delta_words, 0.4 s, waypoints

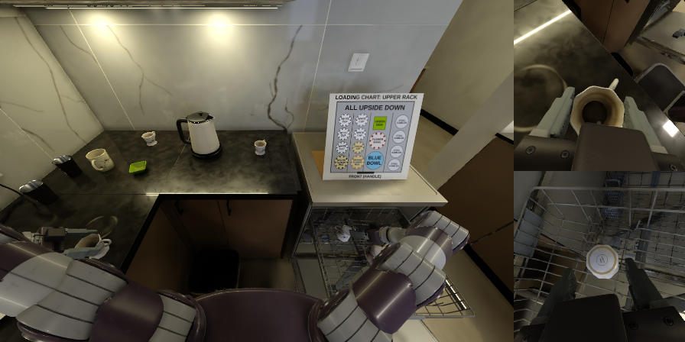R 499 794 418, -37 75 54, 90 16 40, 69. L -544 559 252, 49 77 42, 65 0 -76, 67. Base. Head 0 43. Camera 1467, 0 68 73, 100 0 0

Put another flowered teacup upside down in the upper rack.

R left 24 up 32 near 5 tipleft 3 L right 8 up 31 away 6 tipright 2 close 10 B500500500
